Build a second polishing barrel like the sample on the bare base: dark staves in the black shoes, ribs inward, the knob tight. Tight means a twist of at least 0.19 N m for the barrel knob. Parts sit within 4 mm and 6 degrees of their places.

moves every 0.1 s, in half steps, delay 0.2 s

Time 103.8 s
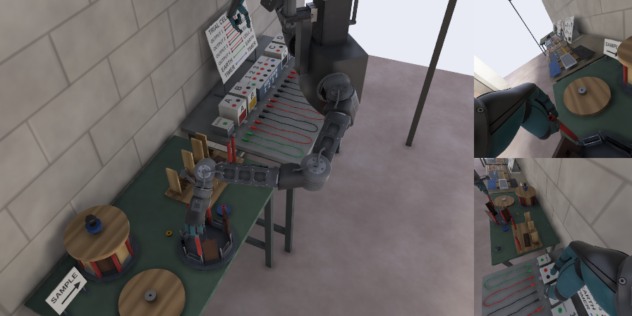C545 R494734684545588483413539471013t515527625i515566626m506543574r490540566e538734760 L447801464497600497529504596006t517461622i522439624m504440622r490460566e547759488

hold
hold
hold
L500510502
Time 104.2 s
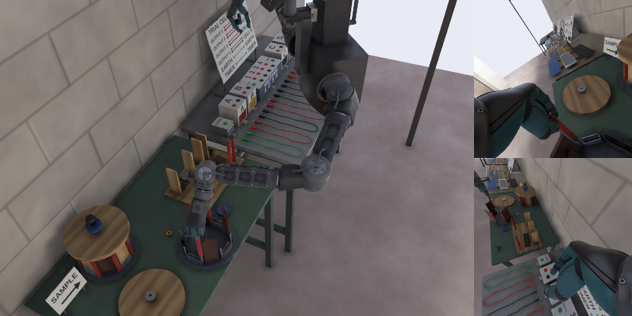C545 R494734684545588483413539471013t515527625i515566626m506543574r490540566e538734760 L447803464497600497529504596006t517461622i522439624m504440622r490460566e548760488

L500522502
L500538502
L500548500e500508502
L500558500
L500558498
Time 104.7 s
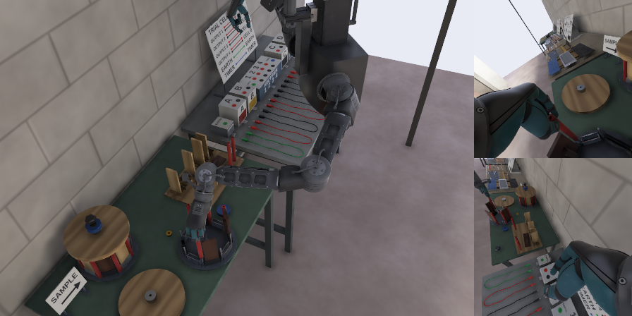C545 R494734684545588483413539471013t515527625i515566626m506543574r490540566e538734760 L447806464497600497529504596006t517461622i522439624m504440622r490460566e548762488

L500550500
L500536500
L500518500
L500506500
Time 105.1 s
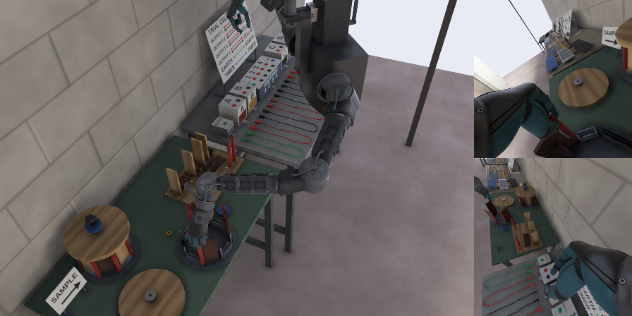C545 R494734684545588483413539471013t515527625i515566626m506543574r490540566e538733760 L447818464497600497529504596006t517461622i522439624m504440622r490460566e548765489

hold
hold
Lt500496498i500503499m500502499
L500496500t500499500i500501500m500501500
L500474500t500502500i500498500m500498500
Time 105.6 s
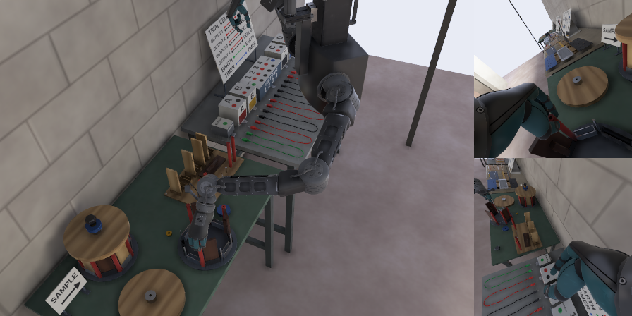C545 R494734684545588483413539471013t515527625i515566626m506543574r490540566e538733760 L447821464497600497529504596006t517461622i522439624m504440622r490460566e548765490

L500448502t500503500i500496500m500496500
L509422517500506500500
L522412537502514500500t500502500
L537418563502524500500t500506501m501499501
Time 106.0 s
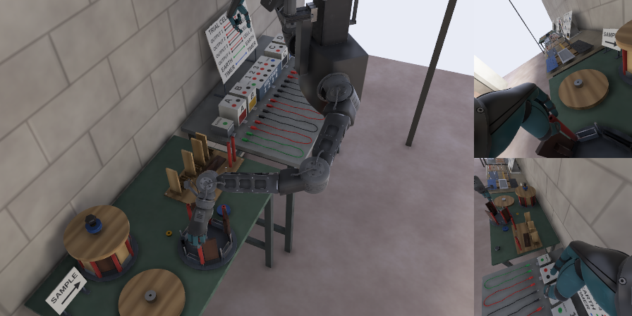C545 R494734684545588483413539471013t515527625i515566626m506543574r490540566e538733760 L447816464497600497529504596011t516463623i522437624m504438622r490460566e548764489

L549434584500532498500t499507502i501499501m502498502e555472474
L555452601500540498500t499507501i501498501m502498502e563474475
L558466609502548498500t499504501i501498501m501498502e562476479
L555476613502556498500t499503500i501499500m501498501e558480483
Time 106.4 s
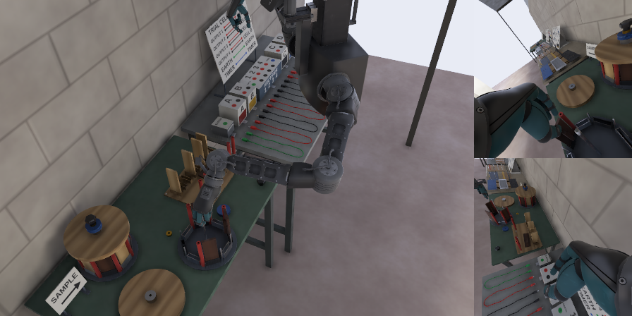C545 R494734684545588483413539471013t515527625i515566626m506543574r490540566e538733760 L455798478496600497546504589020t516470624i522435625m505435624r490460566e556759484

L549482616502560498500e553480486
L544490621502564498500t500501500
L540494624501566496500
L534498624501568496500
